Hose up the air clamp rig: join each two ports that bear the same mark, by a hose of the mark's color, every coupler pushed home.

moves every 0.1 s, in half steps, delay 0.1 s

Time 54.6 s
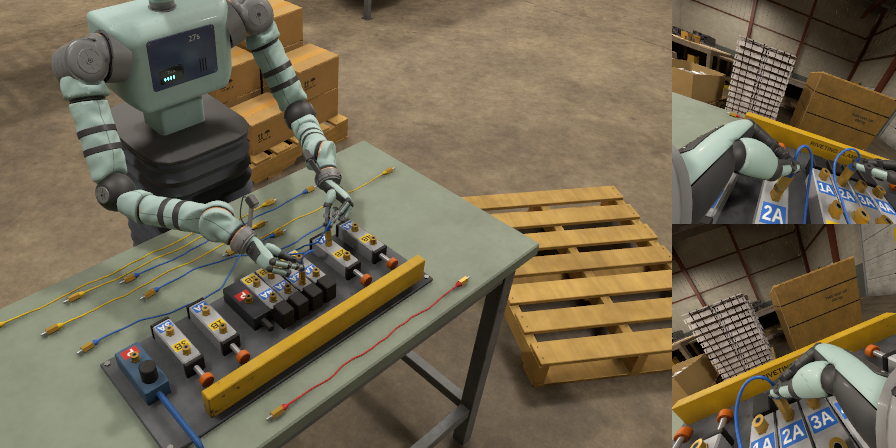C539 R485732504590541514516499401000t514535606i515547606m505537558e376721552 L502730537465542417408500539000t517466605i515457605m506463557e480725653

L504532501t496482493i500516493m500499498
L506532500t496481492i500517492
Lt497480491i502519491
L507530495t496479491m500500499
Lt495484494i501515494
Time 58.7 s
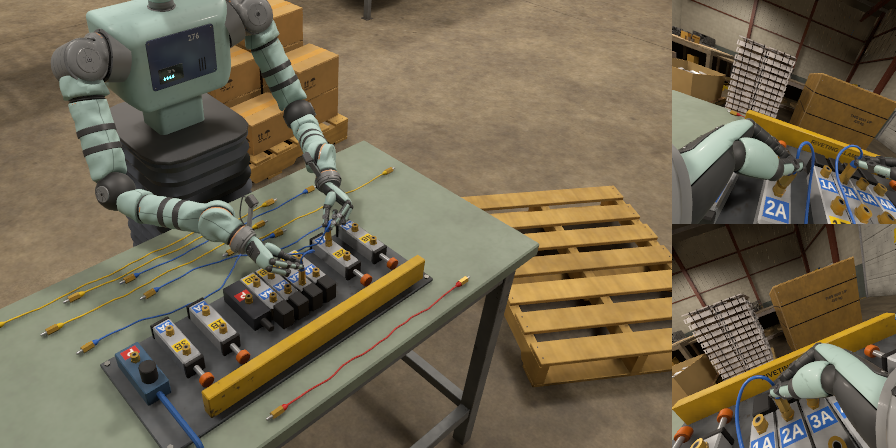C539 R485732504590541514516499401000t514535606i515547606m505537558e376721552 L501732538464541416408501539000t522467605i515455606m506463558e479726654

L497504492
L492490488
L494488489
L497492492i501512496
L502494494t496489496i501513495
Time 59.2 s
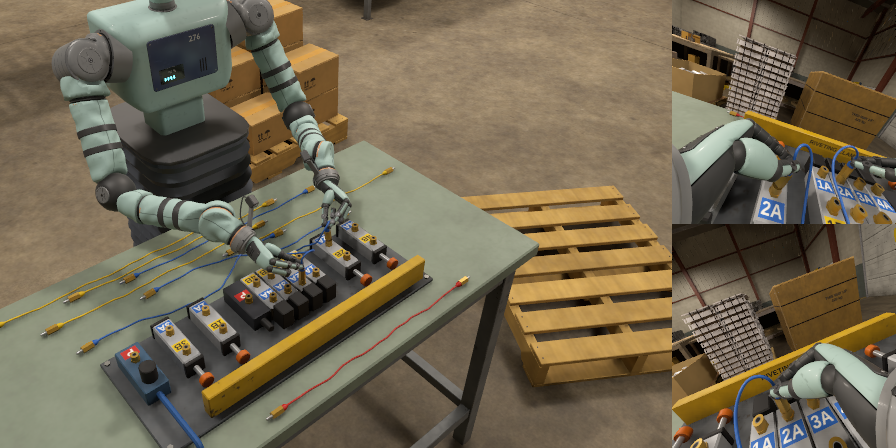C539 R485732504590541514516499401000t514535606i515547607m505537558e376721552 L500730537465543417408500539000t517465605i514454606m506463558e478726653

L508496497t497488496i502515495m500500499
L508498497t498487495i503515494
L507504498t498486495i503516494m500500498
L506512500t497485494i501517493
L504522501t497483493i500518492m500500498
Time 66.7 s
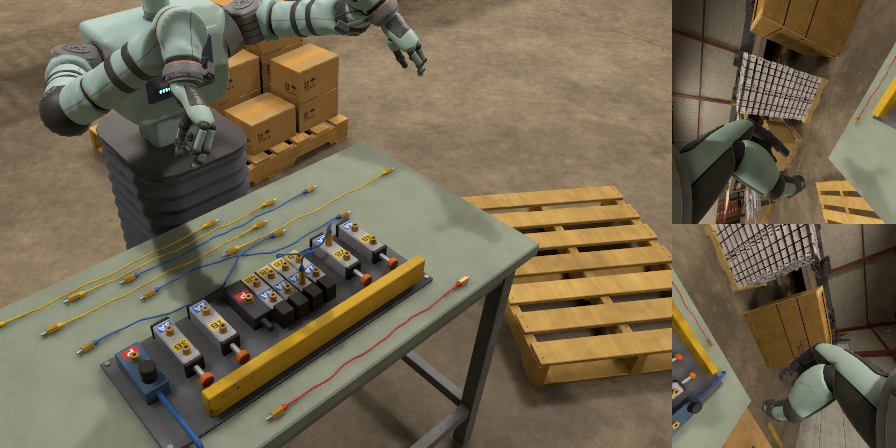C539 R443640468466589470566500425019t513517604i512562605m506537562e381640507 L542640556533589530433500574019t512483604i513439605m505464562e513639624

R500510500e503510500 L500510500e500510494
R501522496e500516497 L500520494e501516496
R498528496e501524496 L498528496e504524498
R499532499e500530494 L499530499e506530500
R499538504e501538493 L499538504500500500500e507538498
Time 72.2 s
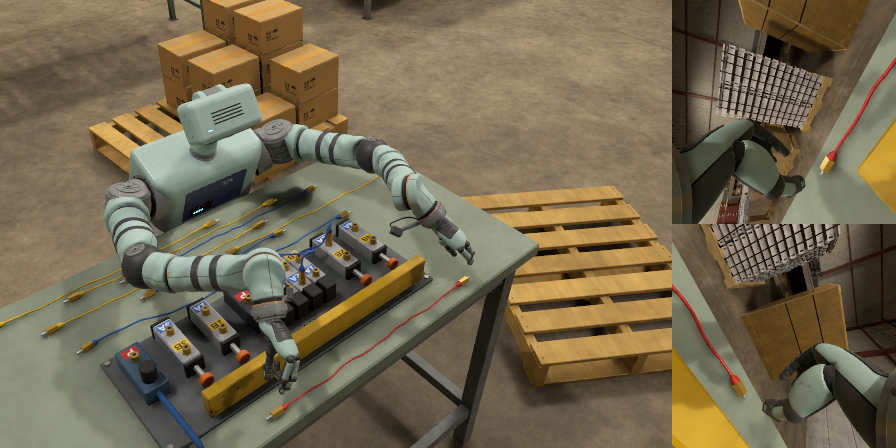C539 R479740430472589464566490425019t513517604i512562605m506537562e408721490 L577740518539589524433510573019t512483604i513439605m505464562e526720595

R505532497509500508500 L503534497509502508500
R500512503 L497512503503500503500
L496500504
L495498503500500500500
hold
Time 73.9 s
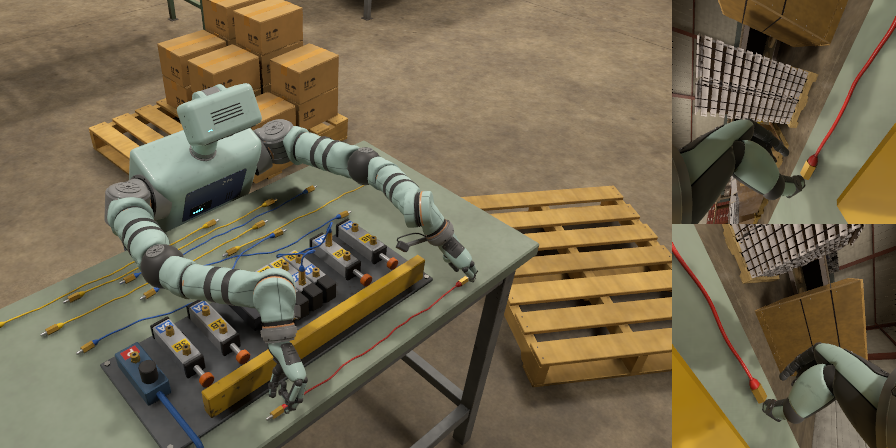C539 R480748428467589470566500425019t513517604i512562605m506537562e415723493 L579748516533589530433500574019t512483604i513439605m505464562e522722589

R495530509501498501500 L494530510500502500500
R496534507 L496534510i500504500
R498524506t500503500i500497500 L498524506t500497500i500504500
R496512504t500503500i500497500 L496512504t500497500i500504500
R496504504t500503500i500497500 L496502504i500504500
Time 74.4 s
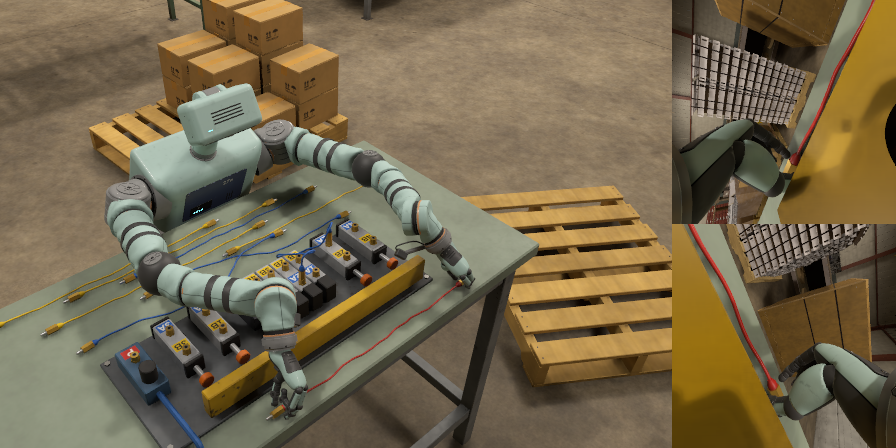C539 R480755429466589470567501426012t513522604i512558605m506537562e413727492 L578755517534589530433500575012t513479604i513443605m505464562e525726591

Rt500503500i500497500 Lt500497500i500505500
Rt500503500i500497500 Lt499497500i500505500
Rt500503500i500497500 Li500505500
Rt500504500i500496500 Lt500497501i501506500
Lt500497501i501507500
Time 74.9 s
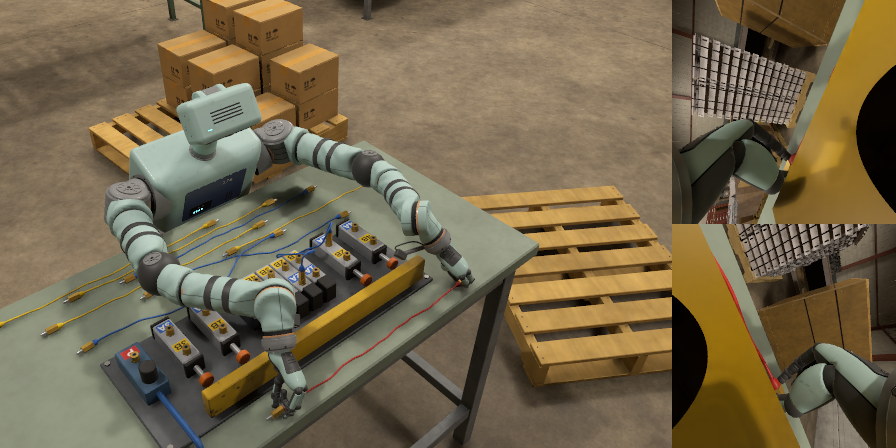C539 R480755429466589470567501426007t512526604i513555605m506537562e413727492 L578755517534589530433500575007t512475604i513448606m505464562e525726591

Rt500504500i500496500 Lt501500500i500504499
Rt500501500i500499500 Lt501494498i502509497m500500499
R497484503497500500500t501506498i501493498m500500499 L497486503499500499500t502488495i503515494m500500497e494490495
R499458504496500496500t501512496i502487496m500500497 L496460502497500497500t501483494i503517493
R498424511491500492500t501513495i502487495e493466505 L488424505491500492500t501486495i502512495m500500497
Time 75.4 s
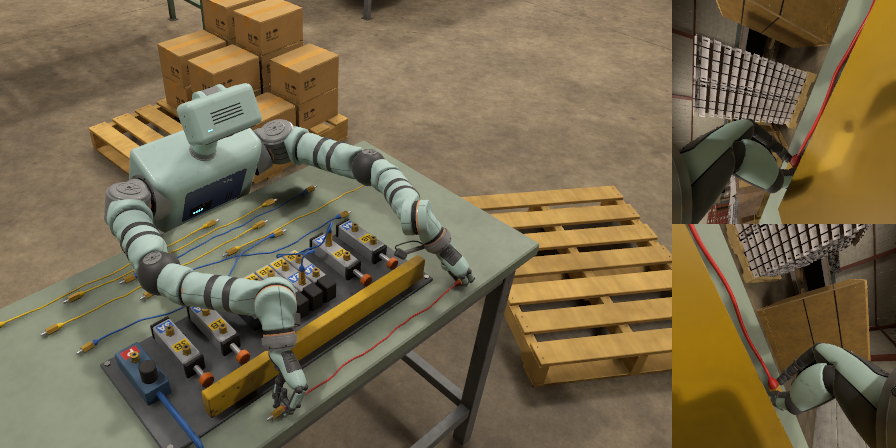C539 R480753429467589469567499426003t513529604i513552605m506537562e413727492 L579753517534589529433501575004t513474604i514452605m505463560e525725592

R494402522485500487500t501506498i501493498m500500497 L476400508484500485500t500491497i501508497m500500497
R480402544485500487500m500500497 L460400524485500487500t501492498i501506498
R461420567t500502500i500499500 L439420545i501508498m500500497
R447438581501500501500t500498502i500502502m500500504 L424440561501500501500t501490497i501509497
R440450586507500507500e450468493 L419450570507500507500t501488497i502511496m500500498e513466549
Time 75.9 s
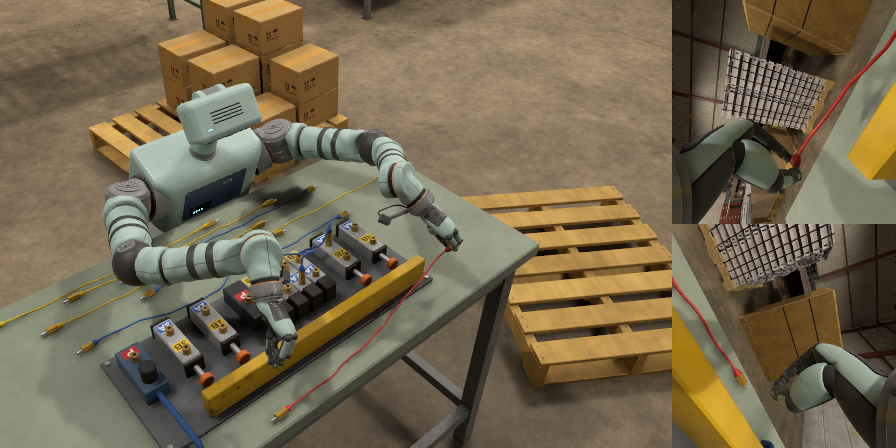C539 R475730440474588461566487427000t513535602i514545603m506537558e403717489 L568730523542588521434514574004t513474604i513451606m505463556e529716601

R437454589509500508500t500499502i500501502 L418454574509500508500t501486496i502513495m500500498e507460544
R436454593509502508500t500502501i500498501 L418456574509498508500t501485495i502514495m500500498e502458542
R439458587510502506500t500504500i500496500 L420458568510498509500t501483494i502515494
R445462577510500506500i500495500 L429462562510500509500i503515494m500499498
R457470563509500508500t501506498i501493498m500500499 L441472552507500507500
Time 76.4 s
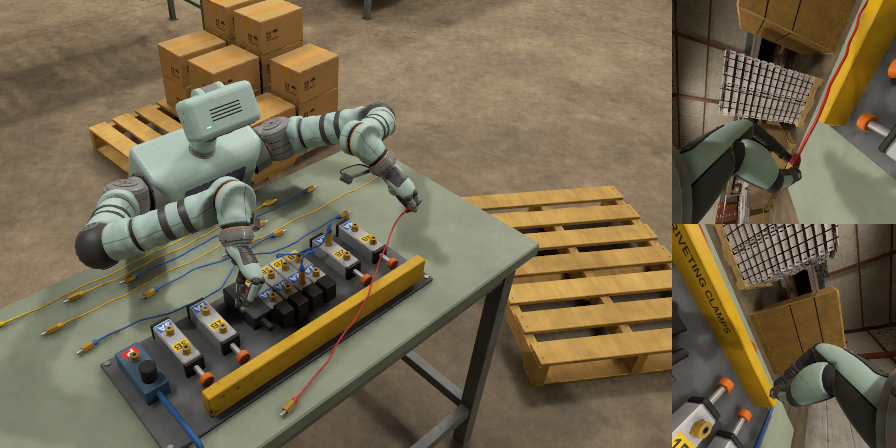C539 R458719464470589466567495426000t513535605i514546606m506537562e387706489 L546719542537589527434505575003t513473604i513452605m505463554e531705616

R466476550507502507500t501512495i502487495m500500497 L454476540506498505500
R479484532t500505498i501495498 L472484526505498507500
R490490515t500504499m500500497
R496496504501500501500i501497499m500500497 L497496503501500501500t502487496i501513495
Lt502492498i500509497
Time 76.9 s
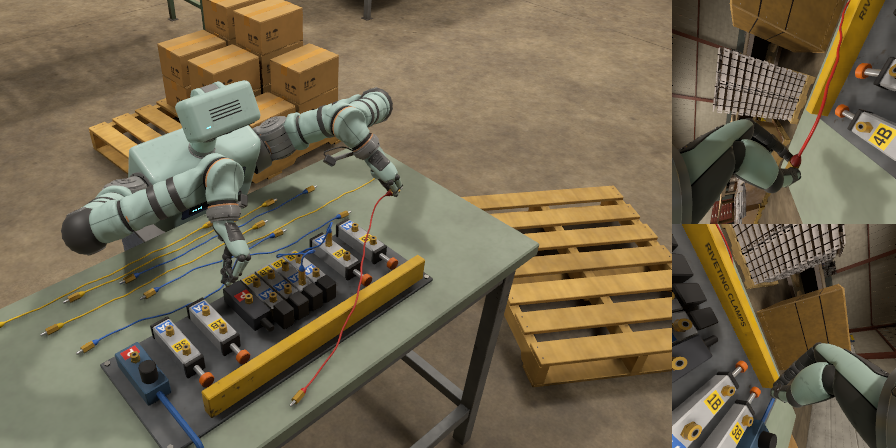C539 R452715473467589469567500426000t512536604i514544605m506537559e382699491 L538715550534589530433500575003t513473604i515452606m505462553e529698622

Lt502493498i499507497
Li499507498
R499496501t500503499 Lm500500501
R501496501 L497496500t500492498i501507498
R501496501 L499496499
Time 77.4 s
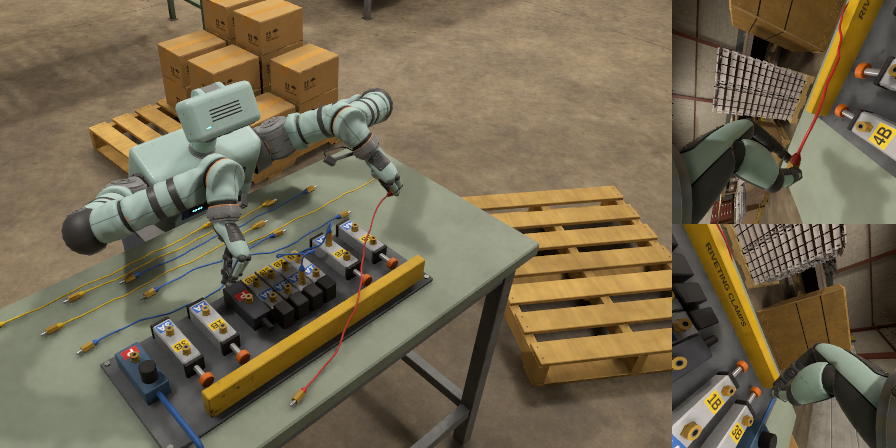C539 R452715473466589470567500426000t512536604i514545606m506537557e382699491 L538715550534589530434500575004t514474604i513451606m505462553e529698622

hold
hold
R500498500
R516506485497496497500t500500499i500499499
R538516467496492496500t500492500i499507500m500499502
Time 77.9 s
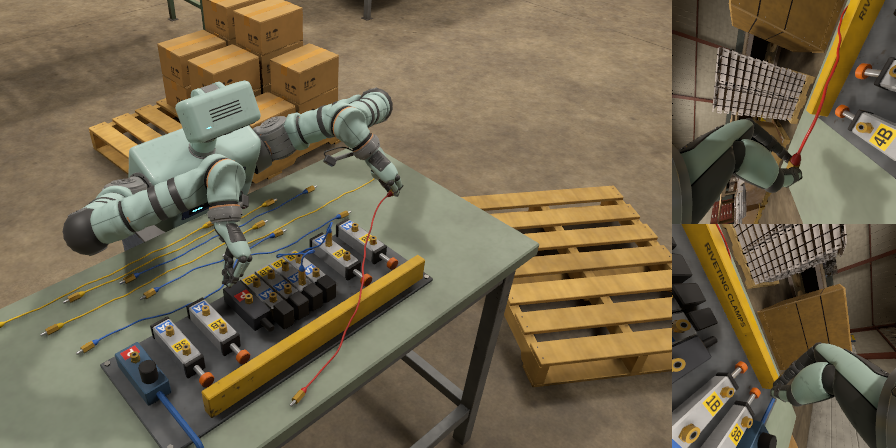C539 R453715472467589469567500426000t512536604i514545606m506537557e382699491 L538715549534589530434500575004t514474604i513451606m505462553e529698621

R558528447491490495500t500483500i498515500m500500504
R571536435488488492500t500482500i498516500m500500505
R577540429487486491500i499512500m500500502
R578542427487484491500t500494500m500500502
R578544427487484491500i500502500
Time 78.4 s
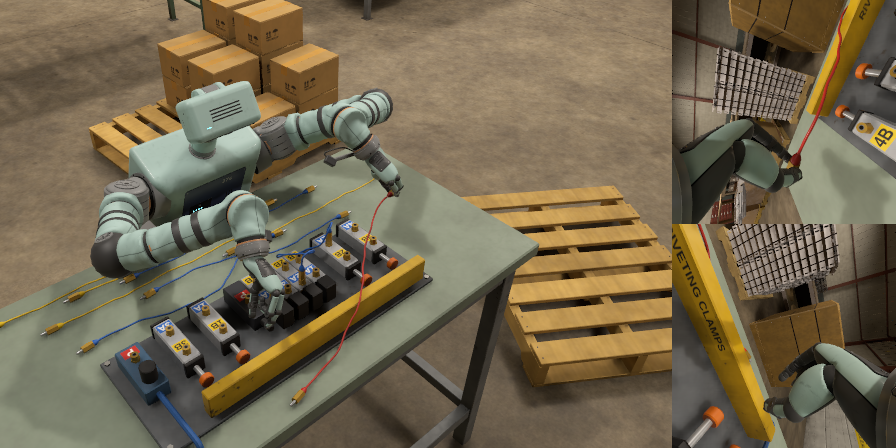C539 R472724455475588459574490434018t512518604i513561605m506537562e394711488 L538715549534589530434500575004t514474604i513451606m505462553e529698621

R572548431490484494500
R558562444500486503500
R540572461510488509500i500499500
R524566476513490512500
R509552490512492511500
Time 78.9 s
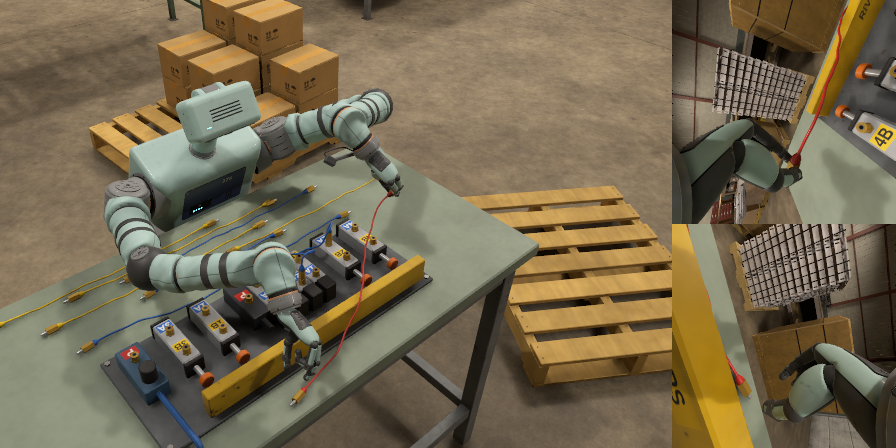C539 R488742439478588458582494443019t512517605i513562606m506537563e409722490 L538715549534589530434500575004t514474604i513451606m505462553e529697621

R501528499507496507500
hold
R497496503
Lt499492498
hold
hold
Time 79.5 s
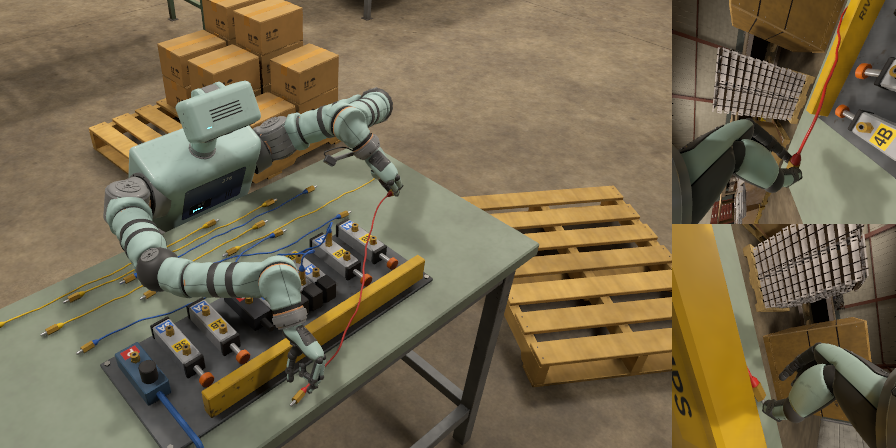C539 R489747438475589462584500445019t512517605i513561606m506537563e413725492 L538715549534589530434500575004t514474604i513451606m505462553e529697621

hold
R497520503t500503500i500496500
R497540503t500505500i500494500
R497534503t500505500i500494500
R497520503t500505500i500494500
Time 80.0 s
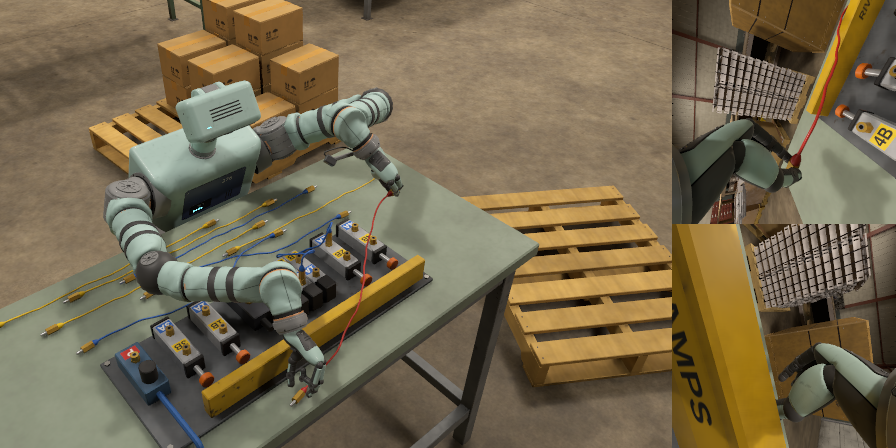C539 R489752438475589462584500445016t512519605i513558606m506537563e412727491 L538715549534589530434500575004t513474604i513451606m505462553e529697621

R496508502t500505500i500494500
Rt500504500i500494500
Rt500504500i501493500
Rt500505500i501493500
Rt500503499i501494498
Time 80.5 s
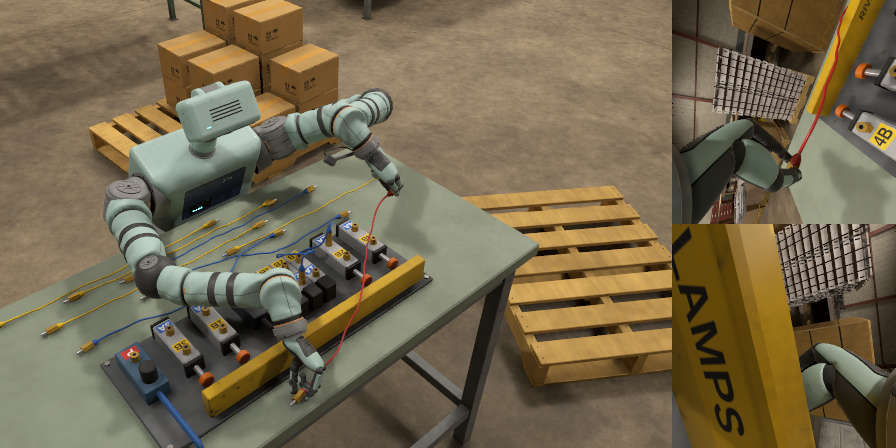C539 R489755438475589462584500445006t512525605i513552606m506537563e411729491 L538715550534589530434500575004t513474604i513451606m505462553e529697621

Rt501509497i502489496m500500498
Rt502515495i503484493m500500497
R497500503t502517494i503483493
Rt502517494m500500497
R497490503m500500497 L499492501
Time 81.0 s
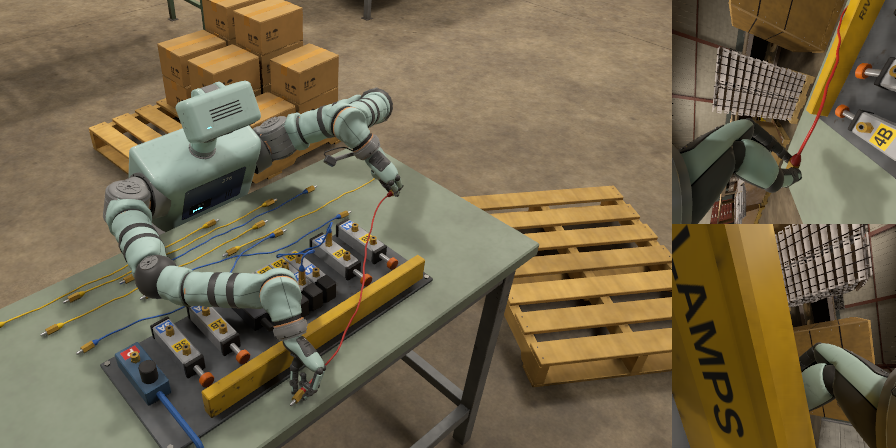C539 R489755438475589462584500445004t513526604i513548605m506537560e411729491 L538715549534589530434500575004t513474604i513451606m505462553e529698621

R499466504497500497500 L499480501
R498436509493500493500t501513496i502488496m500500497 L496468502497500497500
R494408519487500488500t500508498i501493498 L493458502494500495500
R485400535485500487500m500500497 L492450500493500493500
R468414557491500492500e462466488 L490440499490500491500
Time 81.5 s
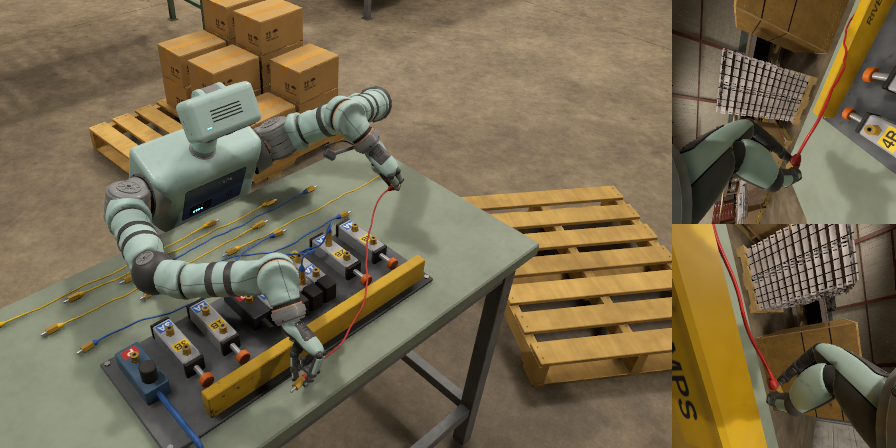C539 R489743439480588457584492446004t513526604i513549606m506537556e409724491 L538709549535589529434502575004t513474604i513451606m505462553e528695621

R452432575499500499500t501510497i502490497m500500498e455466487 L487450497490500491500
R443446583504500504500t501512496i502489496m500501498e457470491 L484486491
R437452586507500507500t501513496i502487495e459468495 L484516488501500499500
R437454589509500508500t501515495i502486494e465462501 L487536491507500504500
R439456587510502509500t502516495i503485494e471458506 L491542495507500507500
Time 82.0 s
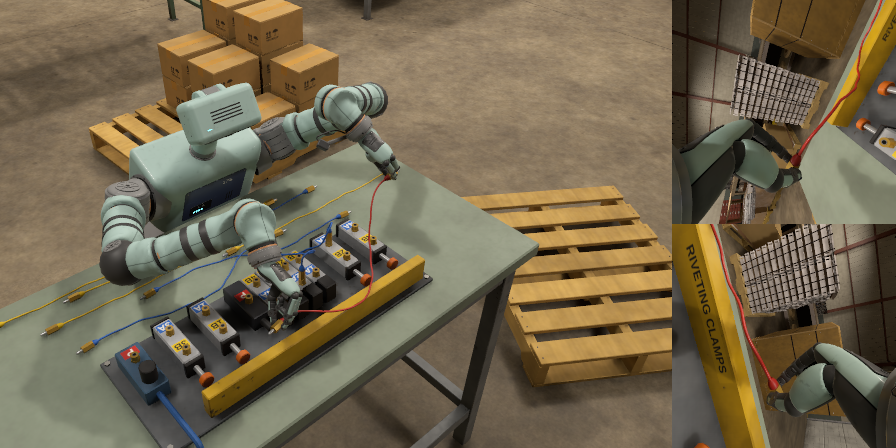C539 R477725459482587455584490446004t513526604i513548606m506538553e396715487 L535703547540589524434510574004t513474604i513451606m505462553e525693619

R444460578510502509500t502517494i503485494e472456510 L494538495506500508500e504508493
R452466569509500508500 L494534498505500507500e506516487
R462474555507500507500 L494526498504500504500t499491497i501508497
R475480537 L497518497504500504500t499492498i501507498
R487488518 L497508500
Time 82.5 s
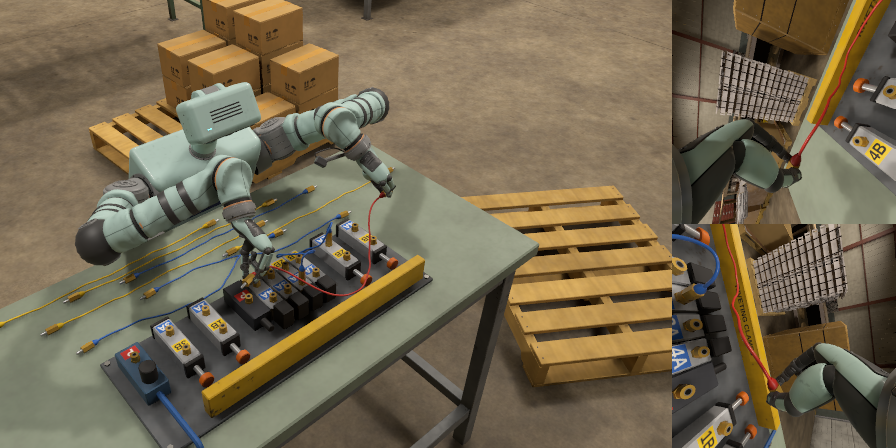C539 R463716479476589460584498446003t513527604i515548605m506538553e387704490 L533713545535589529433501575004t513474604i513451606m505462553e526695617

Rt502513496i500488496 Lt500492498
Rt501508498i499493498
R499498504501500501500t502508498
hold
R499496501t501508498
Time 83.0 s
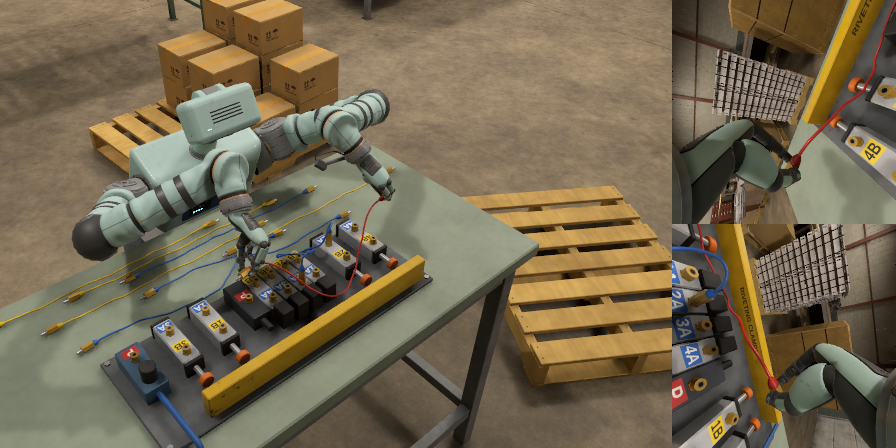C539 R461715481475589462584500446004t513526604i513549606m506538553e386702490 L533715545534589531433500575004t512473604i513451606m505462553e527696617

hold
R497492503 L497492503
R496482504e499486504 L496482504e494486500
R496472504499500499500e495470509 L496472504499500499500t501493498e490470505
R496462507e494462513 L495464506e486460506
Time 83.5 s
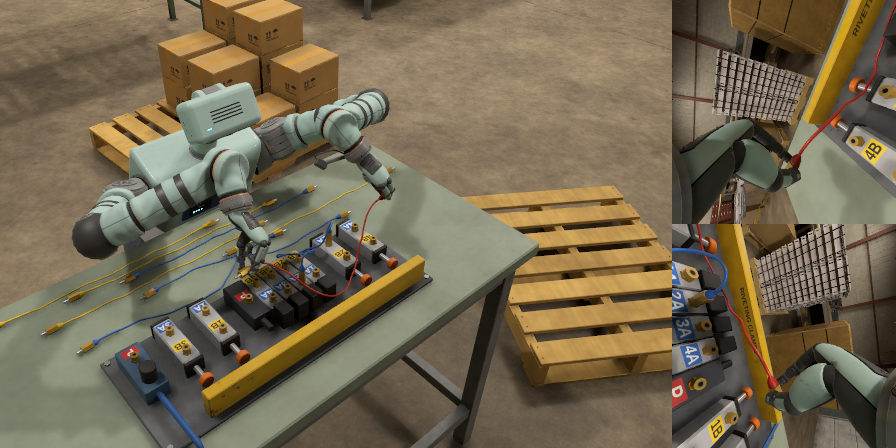C539 R461713481475589462584501446004t514526605i513549606m506538553e386700491 L533713545534589531433500575004t512473604i513451606m505462553e526694617

R496460507e497460513 L495460506e485458505
R497454503e498456514 L497454503e485456502
R499446501499500499500e497450516 L497448500e482450502
R497452503e498454514 L499452501499500499500e485454502
R497456503e499458513 L497454503e487458502
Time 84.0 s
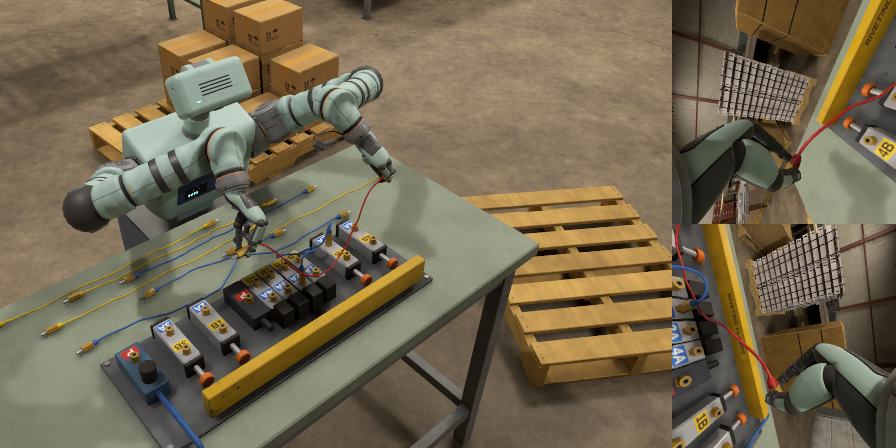C539 R461701482476589461584499446004t514526605i513549606m506538553e383686496 L532701546534589530433500575004t512473604i513451606m505462553e521680620

R499458501t499508497m500500501e499458513 L499456501e486458501
R499462501e499460513 L499462501e489462501
R499458501e502460513 L499460501e487462499
R499460501e501462511 L499462501e489462501
R499458501e502460513 L499458501t502492498e487462499
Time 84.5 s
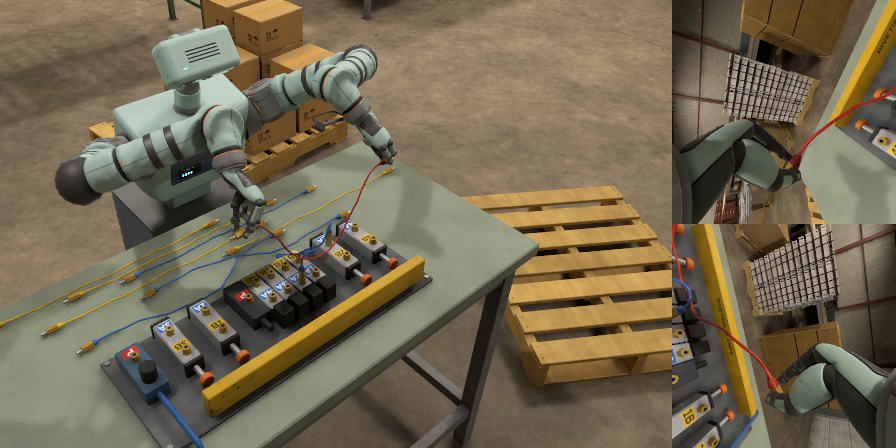C539 R460689482476589461584499446004t513526604i513549606m506538554e382673500 L532689546535589530433501575004t512473604i513451606m505462553e517667621

R500460503e502462513 L499458501e489464498
R500460503e503464511 L497460503e489466498
R499462501e502466510 L499462501e490466499
R499462501e502464510 L499462501e489464498
R499456501e502460513 L499458501e487462497
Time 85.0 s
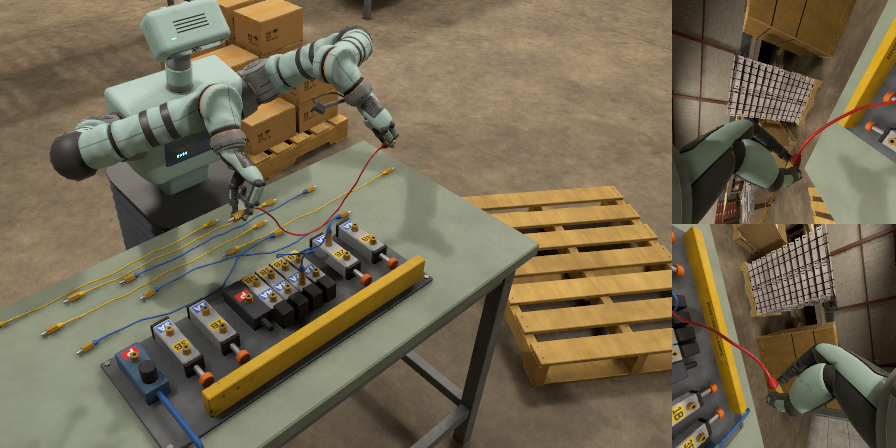C539 R461679482476589461584499446004t513526604i513549606m506538554e381662503 L532679546535589530433501575004t513473604i513451606m505462553e513656622

R499458501e503464511 L499458501e489466498
R500462503e505466510 L499462501e490466496
R499460501e503462511 L499460501e490464496
R499458501e503460511 L499458501e490464496
R499456501e505462512 L499456501e488462495
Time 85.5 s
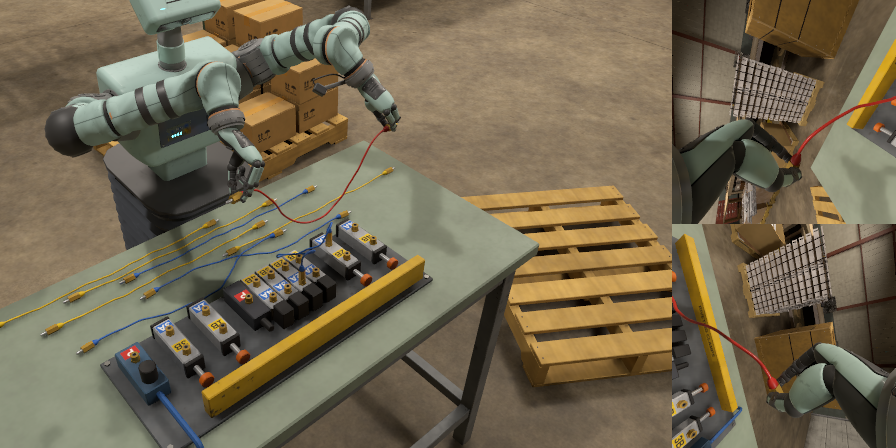C539 R461668482476589461584499446004t513526604i513549606m506538554e381650506 L532668545535589530433501575004t513473604i513451606m505462553e510645623

R499458501e505464510 L499460501e488466495
R499462501e506468508 L500462503e491470495
R499464501e506468508 L499462501e491468495
R499462501501500499500e506468508 L499462501e490468494
R499466501e506472508 L499466501e493474493
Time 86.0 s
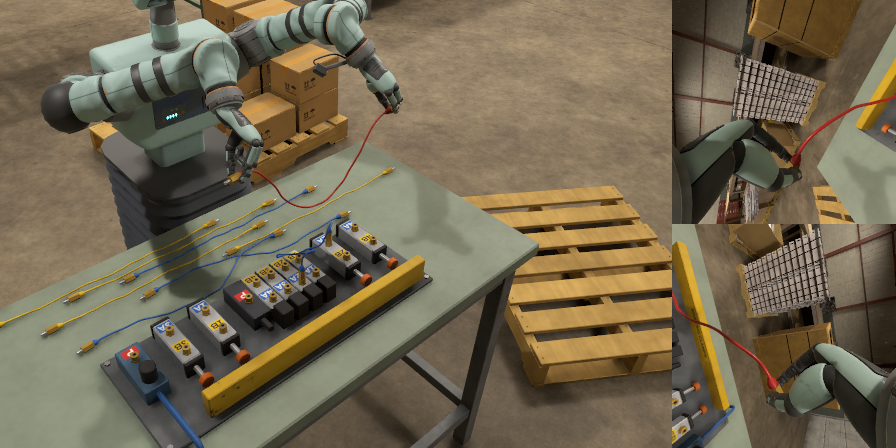C539 R461657481476589461584499446004t513526604i513549606m506538554e381640509 L533657545535589530433501575004t513473604i513451606m505462553e507634623

R499470501500500500500e507474507 L499468501e495478493
R499466501e507472507 L499466501501500501500e494474495
R499462501500500500500e507468507 L499464501t499492497e493470493
R499466501e506470505 L499466501e496470496
R499472501500500500500e504472504 L499474501e497474497
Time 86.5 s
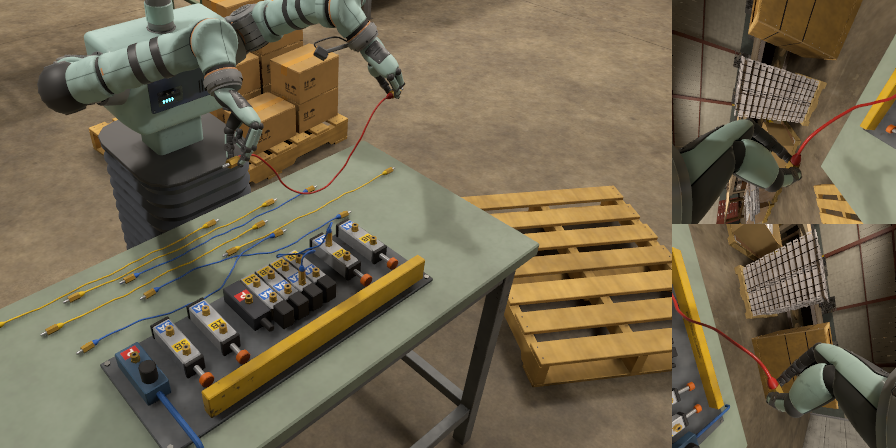C539 R461649481475589462584500445004t513526604i513549606m506538554e381631511 L533648545534589530433500575004t513473604i513451606m505462553e505626622

R499482501e506484502 L499482501e498484496
Le500500494
hold
hold
hold
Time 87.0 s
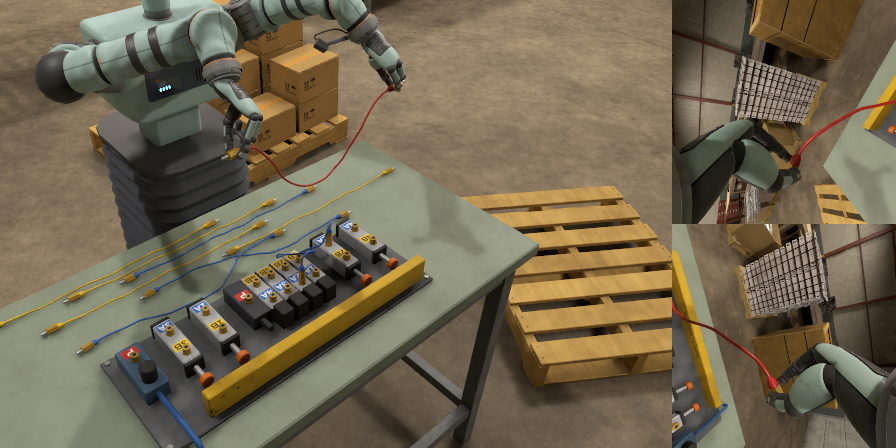C539 R461645481475589462584500445004t513526604i513549606m506538554e382627511 L533645545534589530433500575004t512473604i513451606m505462553e505622622

R498492506500500500500
hold
R497494503 B500499500
Lt501493498 B499492500
B497480500
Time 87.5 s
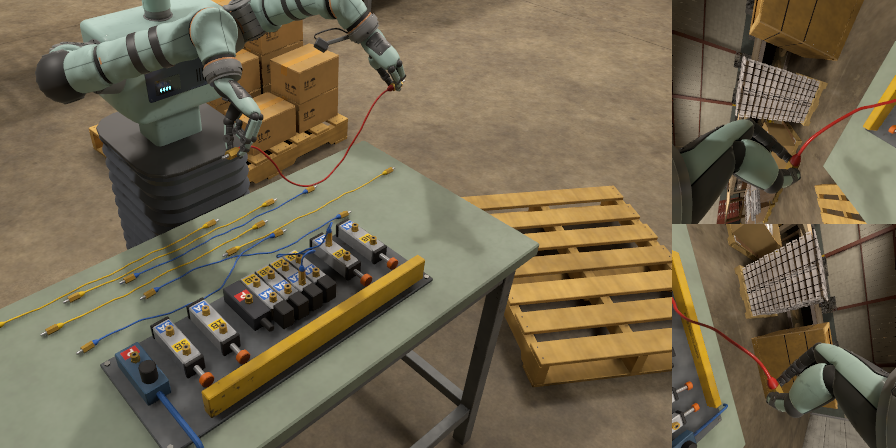C539 R461645481475589462584500445004t513526604i513549606m506538554e382627511 L533645545534589530433500575004t512473604i513451606m505462553e505622622

B495467500
B493456499
B491448499
B490442500
B490441500
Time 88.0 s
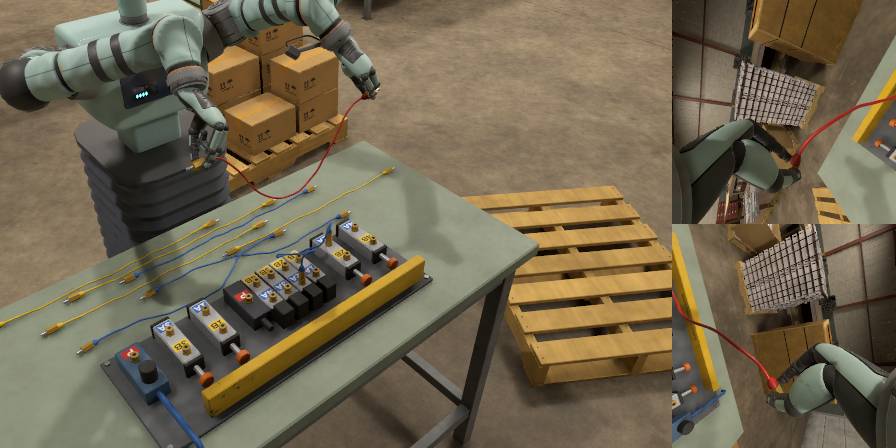C539 R445645470475589462584500445004t513526604i513549606m506538554e364627500 L516645534534589530434500575004t512473604i513451606m505462553e488622610

B491444499
B492451499
Rt499507498i501491497 B493460500
B495471500
B498484500
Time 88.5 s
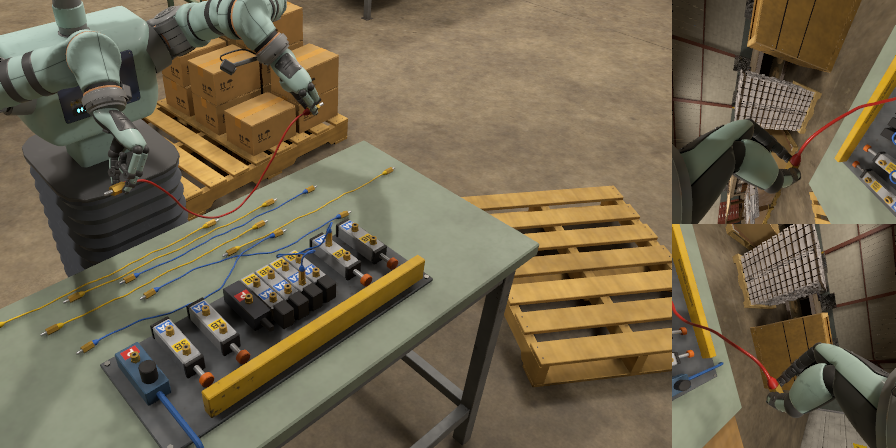C539 R418645453475589462584500445004t513526604i513549606m506538554e340627485 L490645517534589531434500575004t512473604i513451606m505462553e464622595

hold
hold
hold
hold
hold
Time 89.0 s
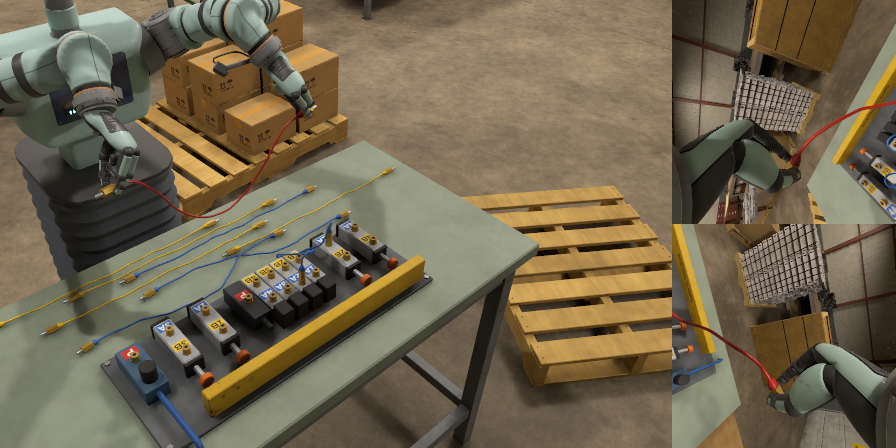C539 R417645453475589462584500445004t512526604i513549606m506538554e337627483 L489645516534589530433500575004t512473604i513451606m505462553e461622593

hold
L493494499
Rt501508498i501492497
hold
hold
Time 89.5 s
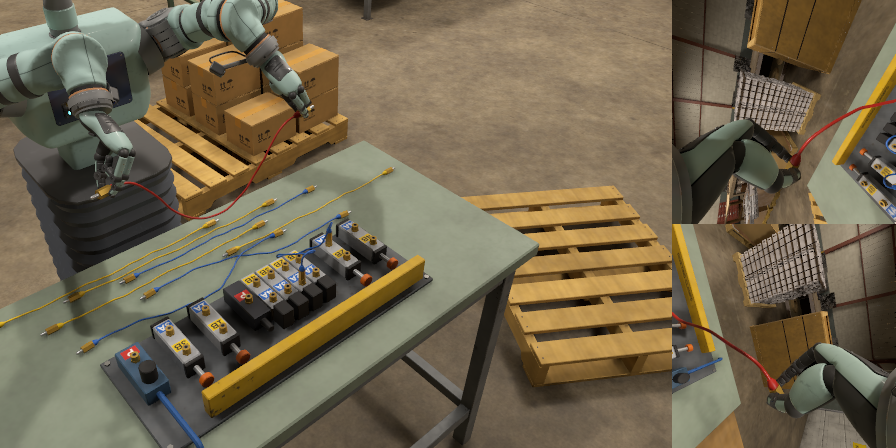C539 R415645452475589462584500445004t512526604i513548606m506538554e336627483 L487645515534589530434500575004t512473604i513451606m505462553e460622593

hold
hold
hold
hold
Le508530485
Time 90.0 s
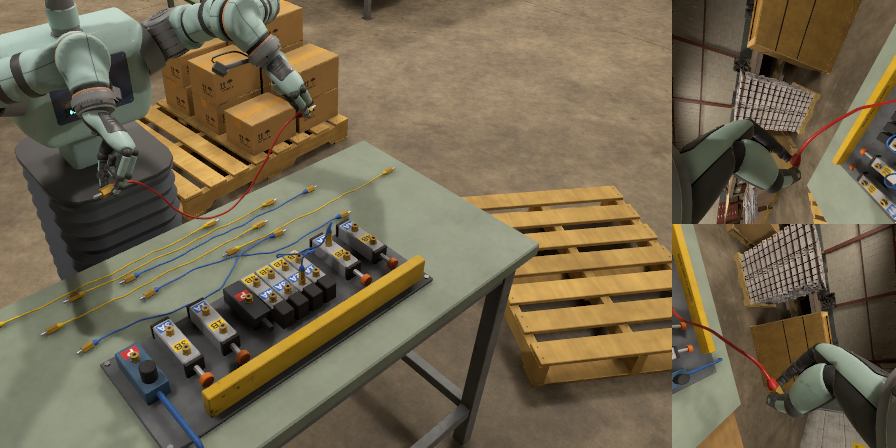C539 R416645452475589462584500445005t512526604i513548605m506538554e337627483 L488645516534589530434500575004t512473604i513451606m505462553e460622593

Le513552479
L500500503t502492498i502508497e511562475
L499498501t502493498i501508497e505562473
Lt501491498i501509497e498560466
Lt501489497i501510497m500500499e494560465
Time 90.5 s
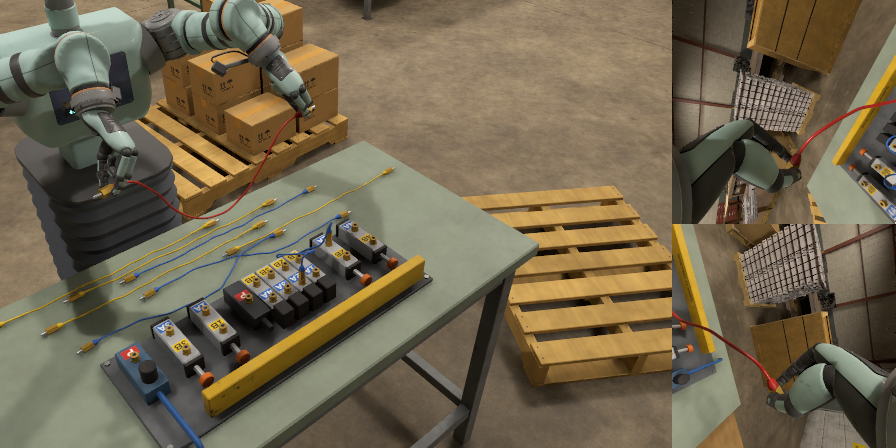C539 R416645452475589462584500445005t512526604i513548605m506538554e337627483 L488645516534589530434500575004t513473604i514451606m505462553e463634588

Lt501487496i502512496e486558464
Lt501486495i502513495e481552462
Lt501485494i503515494e475554459
Lt501484494i503516494e472542462
hold
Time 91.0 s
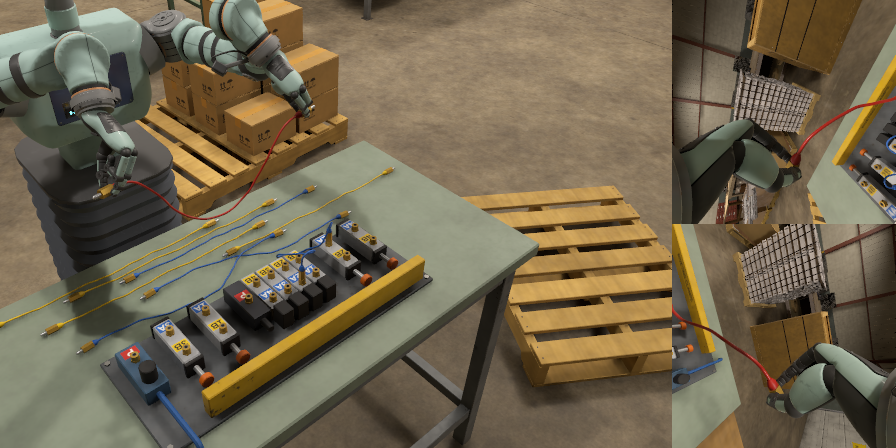C539 R416645452475589462584500445005t512526604i513548605m506538554e336627483 L488645516534589530434500575003t514473604i513451606m505462553e459650578

L496498504
Rt502509498i501493498 Lt501489497i501511496
Lt500493498i500507497
hold
Lm500500501
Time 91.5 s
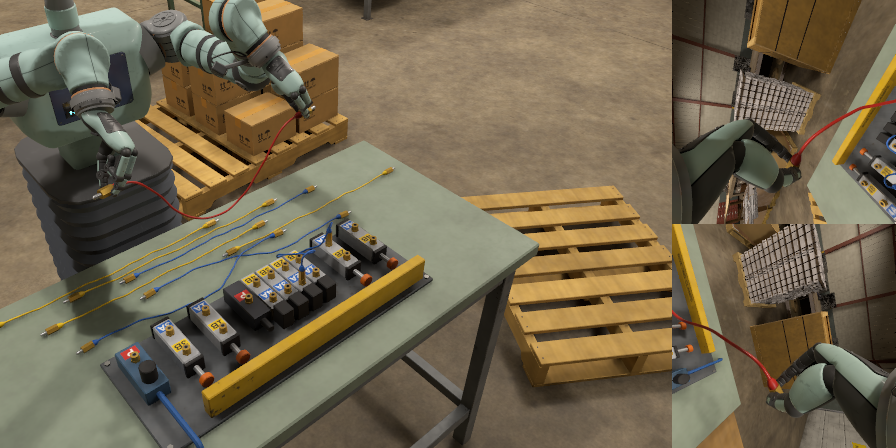C539 R416645452475589462584500445004t513526604i513549606m506538554e336627483 L488645516534589530433500575004t513473604i514451606m505462553e457653576

Re514528493 Li501507498
Re525550490
Ri501491497e531558492
Rt501510497i502489496m500500499e535560496
Rt500512497i502488496e538562502 Le500496500
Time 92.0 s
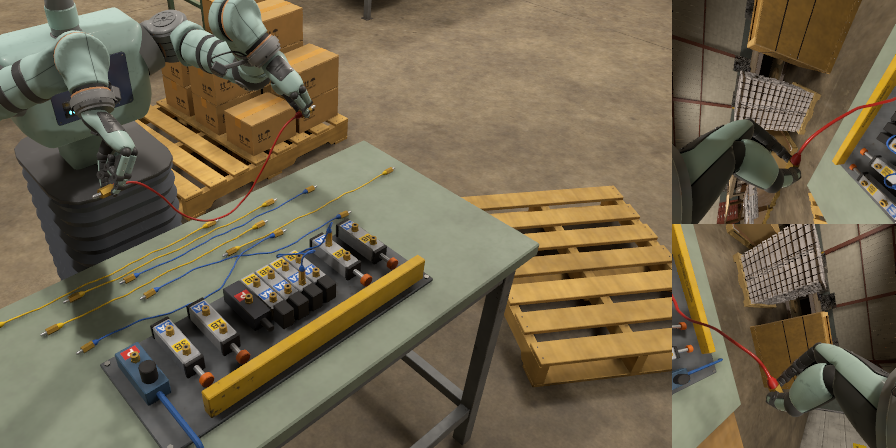C539 R416645452475589462584500445004t514526604i513549606m506538554e340636481 L488645516534589530433500575004t513473604i513450606m505462553e457653576

Rt501513496i503486495e542558507
Rt501515495i503485494e546560514
Rt501517494i502484493e551558521
Re550548525
hold
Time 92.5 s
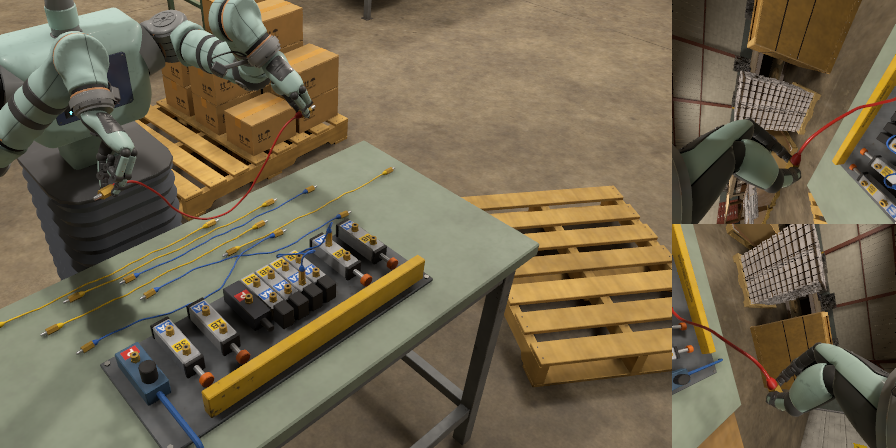C539 R416645452476589462584500445003t513527604i514548605m506538553e351652484 L488645516534589530433500575004t513473604i513450606m505462553e457653576

Ri503485494
Rt501512496i502489496
Rt500508498i501494498
Ri501493498
hold
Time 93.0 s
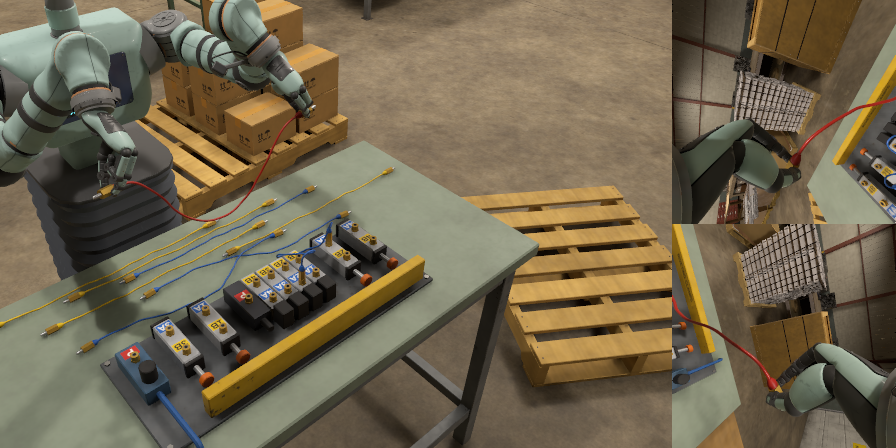C539 R416645452475589462584500445004t513526604i513548605m506538553e354655486 L488645516534589530433500575004t513473604i513450606m505462553e457652576

Rt501508498
hold
hold
hold
hold
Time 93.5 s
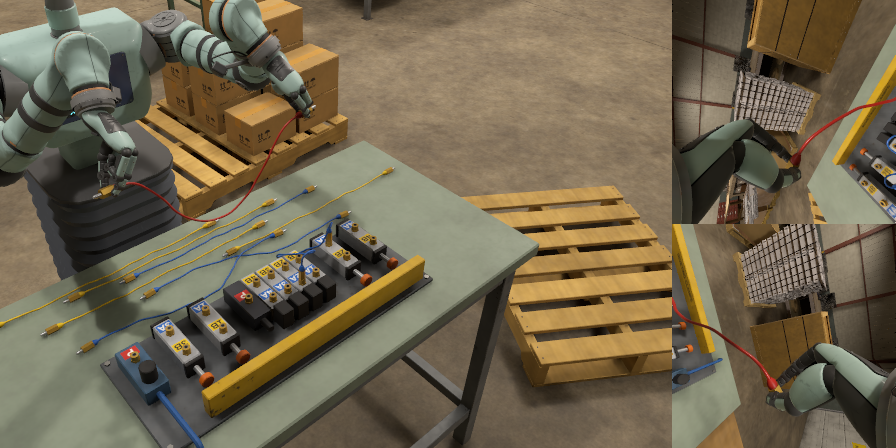C539 R416645452475589462584500445004t513526605i513549606m506538553e354655486 L488645516534589530433500575004t513473604i513450606m505462553e457652576

R488516511504502496500 L485520514495498503500
R477540520509504490500 L473546522489498506500e514562518
R469558529512506484500t500509497i501492497 L462570531485496511500t501492498i501509498e536558547
R462572533516506482500t501511497i502490497e433558473 L453586538481494515500t501491497i502510497e556540582
R458582538517508481500t501512496i502488496e415554470 L449596543480494517500t501489497i502512496e557528596
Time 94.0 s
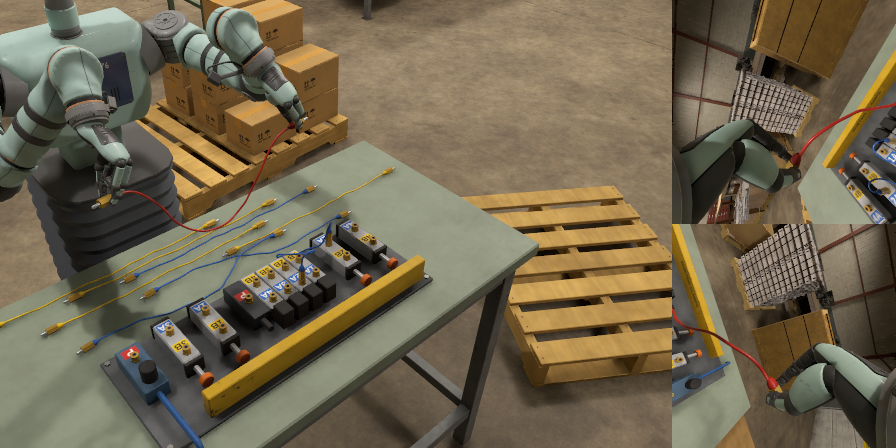C539 R412654455481593467582497443004t513526605i513549606m506538553e350665483 L483655519530592524432503573004t513473604i513450606m505462553e462662582

R456588541520508480500t501514495i502487495 L447602544478494518500t501487496i502513495m500500499e547522595
R457590539521508479500t501515495i502485494 L447602544480494520500t501485495i502514494e531536583
R458590538521508479500t501517494i503484493 L446602543480494520500t502484494i503515494
R457590537521508479500 L447604542478494518500i503515494
R457590537520508478500e434596535 L449604540478494518500
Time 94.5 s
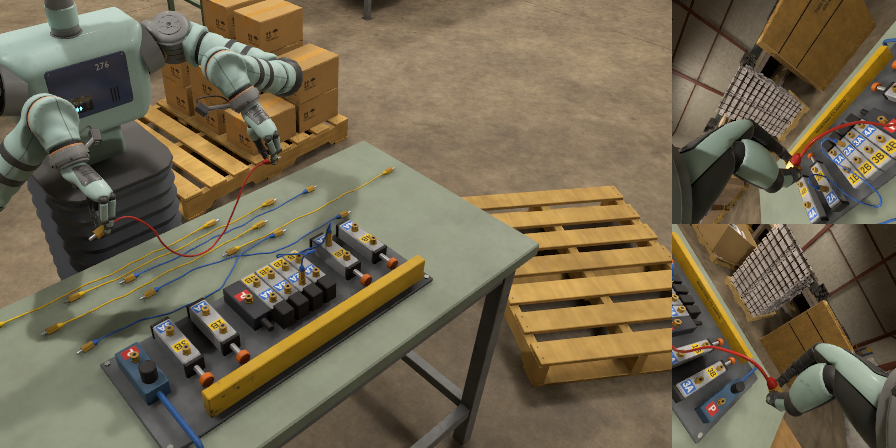C539 R402679466499599485577491436003t513527604i513548605m506538553e329685481 L469683530515599505428507569003t513473604i514452605m505462553e472673606

R457590539519508479500i503485494e435600547 L449600540480494517500
R457590539520508480500e433594558 L447600542480494517500t501487496i500513495e464606565
R457590537520508480500t501514495i502487495e429588571 L449602543480494517500t501491497i499508497e452606572
R457588537519508479500t501513496i500489496e426582584 L451596537478494518500t501492498i499507498
R457590539519508479500t502511497i500490496 L455572508474494520500t501493498i501506498
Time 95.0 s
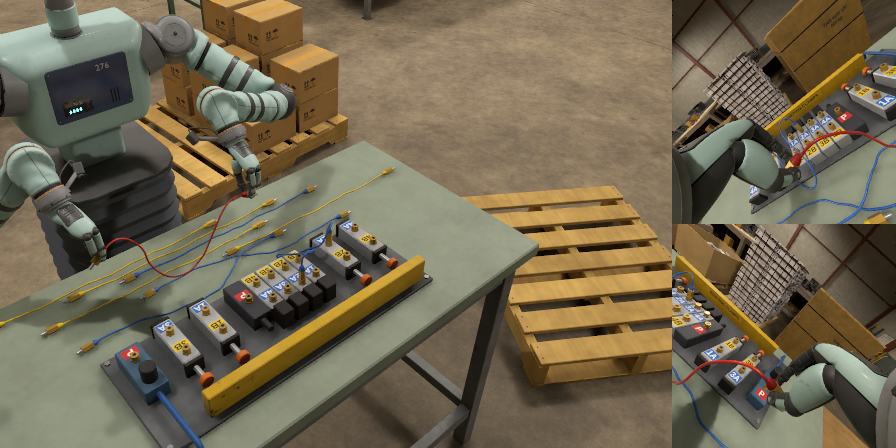C539 R391705477519598503569489429003t512527604i515548606m506538553e309711495 L454713540499599485423509563003t513473604i513451606m505462552e465700625

R461588535519508479500t502513496i501488495 L466540475470496524500i501507498m500500501
R476568509523508475500t502508498i501493498 L483496437469496526500t501492498i501508498
R497544479526510470500 L499458408470498525500t501490497i501510497
R519508445528512469500 L506444396472498526500t501489497i502512496
R538478421526512470500i501492497 L513444394470496524500t501487496i502513495
